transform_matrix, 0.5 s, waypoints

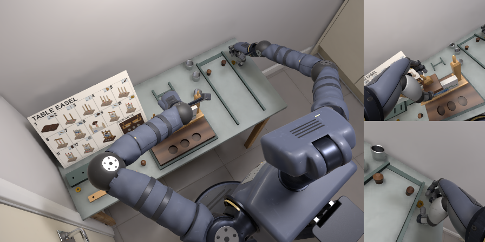R 592 -479 31, 4 17 -98, 98 -21 0, 19, tips 16 23 106, 17 71 107, 6 44 74, -10 40 66, -21 39 59. L 496 -8 291, -3 -13 -99, -98 22 0, 53, tips 15 -13 124, 23 -80 125, 6 -80 126, -10 -40 66, -22 -40 59. Base. Camera 105 339 1405, 28 -27 -92, -67 -74 1
right matrix: 0.207 0.977 0.041 0.592 0.963 -0.211 0.170 -0.479 0.175 0.005 -0.985 0.031; gripper: 0.019; thumb: 0.016 0.023 0.106; index: 0.017 0.071 0.107; middle: 0.006 0.044 0.074; ring: -0.010 0.040 0.066; little: -0.021 0.039 0.059
left matrix: -0.218 -0.975 -0.031 0.496 -0.966 0.221 -0.131 -0.008 0.135 0.001 -0.991 0.291; gripper: 0.053; thumb: 0.015 -0.013 0.124; index: 0.023 -0.080 0.125; middle: 0.006 -0.080 0.126; ring: -0.010 -0.040 0.066; little: -0.022 -0.040 0.059
base: 0.000 0.000 0.000

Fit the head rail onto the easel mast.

right matrix: 0.207 0.977 0.042 0.592 0.963 -0.211 0.169 -0.479 0.174 0.005 -0.985 0.031; index: 0.016 0.071 0.107; ring: -0.010 0.040 0.065; little: -0.020 0.039 0.060
left matrix: -0.301 -0.953 0.042 0.524 -0.946 0.293 -0.141 0.081 0.122 -0.082 -0.989 0.307; gripper: 0.041; thumb: 0.015 -0.019 0.124; index: 0.023 -0.075 0.125; middle: 0.006 -0.075 0.125; little: -0.021 -0.040 0.059
